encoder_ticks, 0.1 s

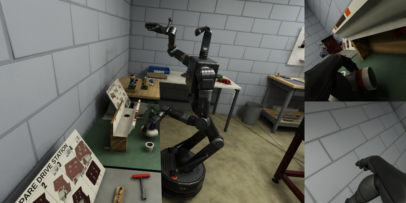R joints 106 60 -51 124 -146 93 -58, 450 -295 776, 94 30 -15, 34 -87 35, 96, tips 15 -12 123, 21 106 124, 4 106 125, -13 107 122, -28 104 102. L joints -7 14 -28 107 -55 -86 94, 373 275 68, 36 30 -88, -42 -79 -44, 49, tips 15 -13 124, 23 -76 125, 6 -78 125, -10 -41 57, -21 -40 52. Torso joints 351. Base. Camera 372 1330 772, -1 -92 -40, -100 -2 9
3252,2735,1469,3461,386,3106,1391,96,15,-12,123,21,106,124,4,106,125,-13,107,122,-28,104,102,1963,2212,1726,3271,1425,1069,3122,49,15,-13,124,23,-76,125,6,-78,125,-10,-41,57,-21,-40,52,351,0,0,2048

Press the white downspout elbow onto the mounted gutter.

3252,2735,1469,3461,386,3106,1391,96,15,-12,123,21,106,124,4,106,125,-13,107,122,-28,104,102,1959,2216,1729,3285,1441,1077,3116,34,15,-36,120,22,-65,123,6,-67,123,-10,-41,57,-21,-41,51,351,0,0,2048
